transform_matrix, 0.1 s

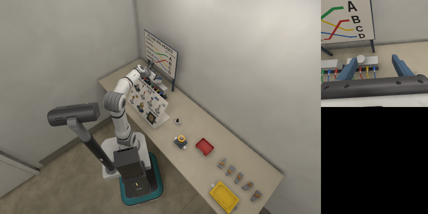R 464 -323 1242, 35 -67 -65, -89 -46 -1, 80. Base. Camera -489 -99 2195, 55 -15 -82, -25 -97 1
matrix: 0.292 -0.890 0.350 0.464 -0.586 -0.456 -0.670 -0.323 0.756 -0.009 -0.654 1.242; gripper: 0.080
base: 0.000 0.000 0.000

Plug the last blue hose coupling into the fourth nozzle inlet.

matrix: 0.289 -0.890 0.353 0.463 -0.571 -0.456 -0.683 -0.322 0.768 -0.004 -0.640 1.246
